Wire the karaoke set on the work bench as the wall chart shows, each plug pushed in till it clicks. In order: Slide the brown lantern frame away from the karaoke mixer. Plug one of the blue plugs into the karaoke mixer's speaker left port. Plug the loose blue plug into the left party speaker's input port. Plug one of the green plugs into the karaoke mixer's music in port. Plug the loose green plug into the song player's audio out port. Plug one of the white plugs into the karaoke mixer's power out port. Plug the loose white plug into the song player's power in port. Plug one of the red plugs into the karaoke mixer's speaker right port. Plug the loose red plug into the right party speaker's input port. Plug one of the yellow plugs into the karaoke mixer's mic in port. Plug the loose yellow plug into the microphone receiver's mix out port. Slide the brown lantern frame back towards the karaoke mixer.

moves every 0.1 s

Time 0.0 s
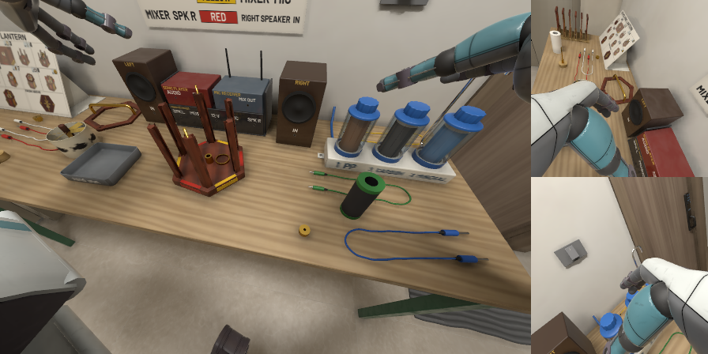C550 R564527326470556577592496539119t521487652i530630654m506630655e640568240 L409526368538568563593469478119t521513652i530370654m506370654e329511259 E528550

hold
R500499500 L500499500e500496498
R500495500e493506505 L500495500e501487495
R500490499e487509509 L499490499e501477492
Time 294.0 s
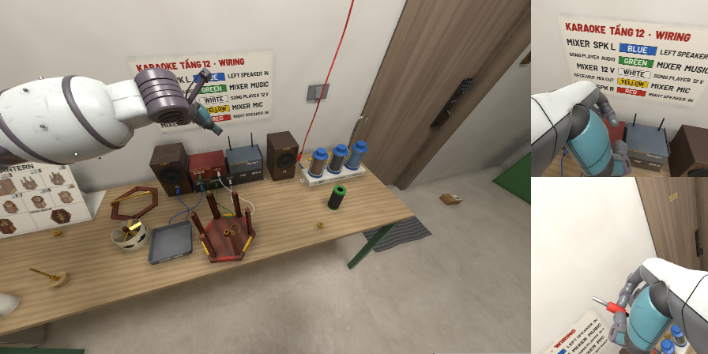C545 R541479387437557553564499577000t526543633i529570635m509556578e642519298 L456578387544582537564500424015t524467633i526417635m509446593e350550290 E500545

hold
hold
hold
hold
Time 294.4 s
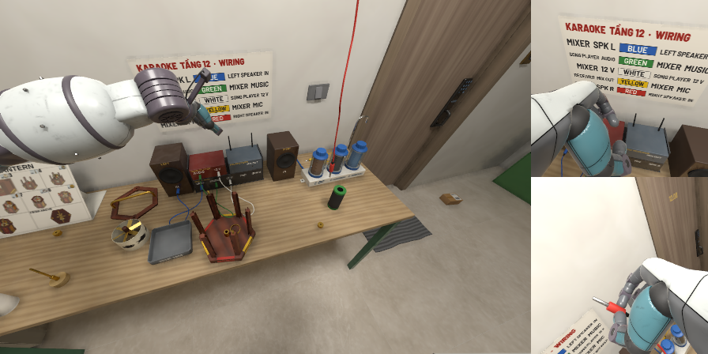C545 R541479387437557553564499577000t526543633i529570635m509556578e642519298 L456578387544582537564500424015t524467633i526417635m509446593e350550290 E500545

hold
hold
hold
hold
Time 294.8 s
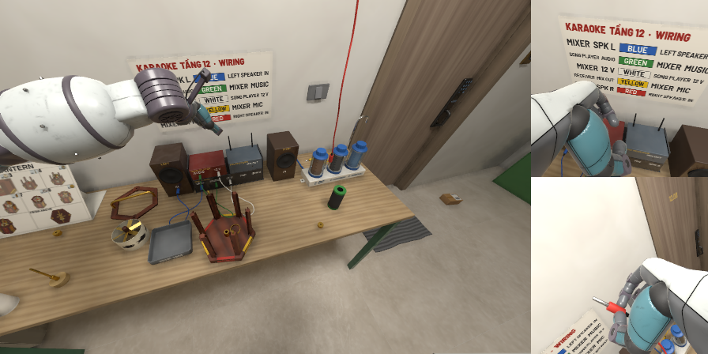C545 R541479387437557553564499577000t526543633i529570635m509556578e642519298 L456578387544582537564500424015t524467633i526417635m509446593e350550290 E500545

hold
hold
hold
hold
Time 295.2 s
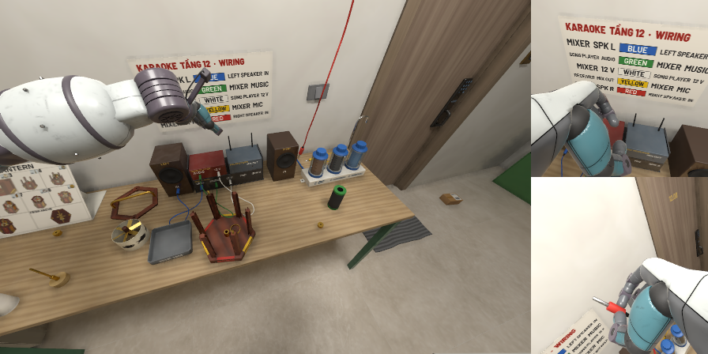C545 R541479387437557553564499577000t526543633i529570635m509556578e642519298 L456578387544582537564500424015t524467633i526417635m509446593e350550290 E500545

hold
hold
hold
hold
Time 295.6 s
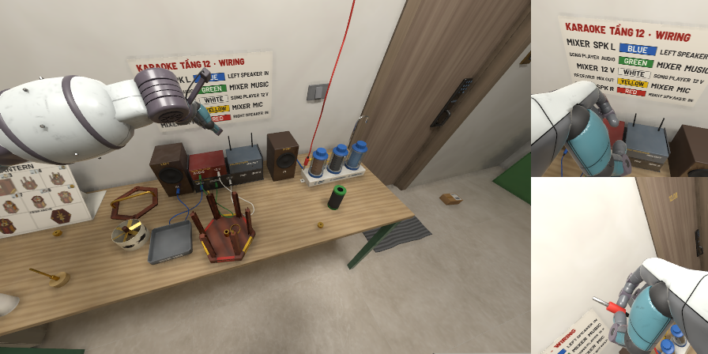C545 R541479387437557553564499577000t526543633i529570635m509556578e642519298 L456578387544582537564500424015t524467633i526417635m509446593e350550290 E500545

hold
hold
hold
hold
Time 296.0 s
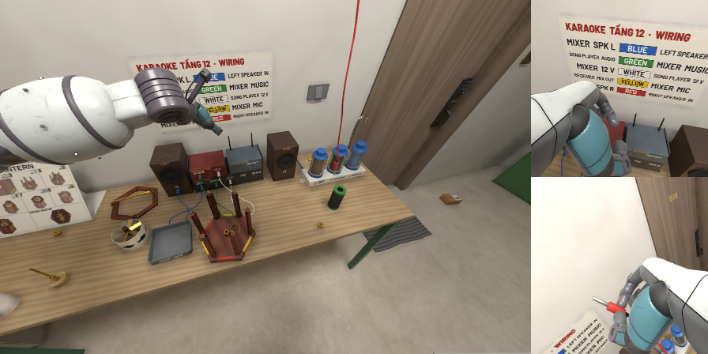C545 R541479387437557553564499577000t526543633i529570635m509556578e642519298 L456578387544582537564500424015t524467633i526417635m509446593e350550290 E500545

hold
hold
hold
hold
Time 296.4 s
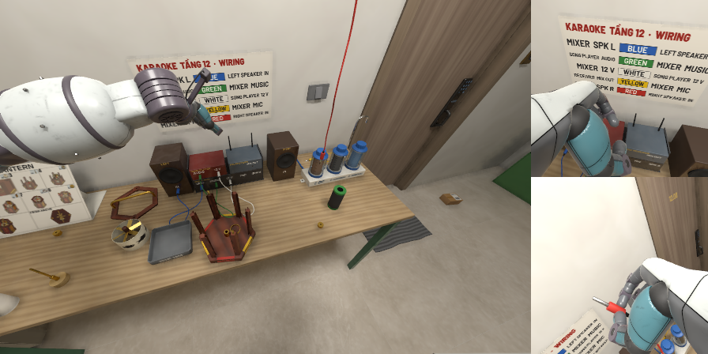C545 R541479387437557553564499577000t526543633i529570635m509556578e642519298 L456578387544582537564500424015t524467633i526417635m509446593e350550290 E500545

hold
hold
hold
hold
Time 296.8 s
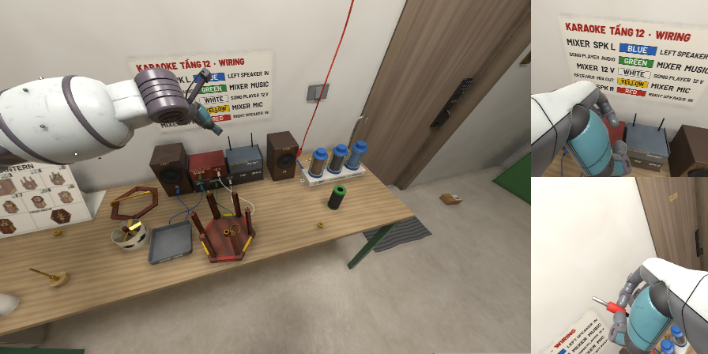C545 R541479387437557553564499577000t526543633i529570635m509556578e642519298 L456578387544582537564500424015t524467633i526417635m509446593e350550290 E500545

hold
hold
hold
hold
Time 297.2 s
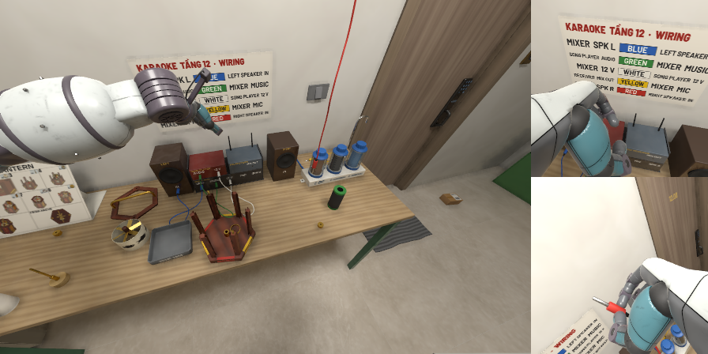C545 R541479387437557553564499577000t526543633i529570635m509556578e642519298 L456578387544582537564500424015t524467633i526417635m509446593e350550290 E500545

hold
hold
hold
hold
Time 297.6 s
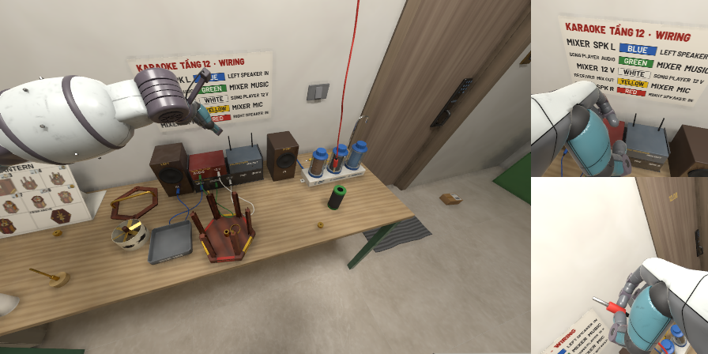C545 R541479387437557553564499577000t526543633i529570635m509556578e642519298 L456578387544582537564500424015t524467633i526417635m509446593e350550290 E500545

hold
hold
hold
hold
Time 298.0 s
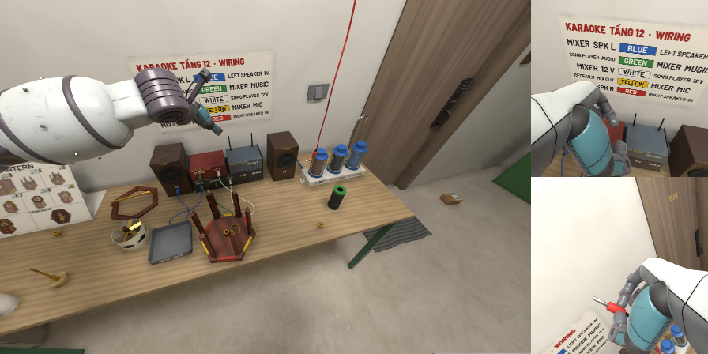C545 R541479387437557553564499577000t526543633i529570635m509556578e642519298 L456578387544582537564500424015t524467633i526417635m509446593e350550290 E500545

hold
hold
hold
hold
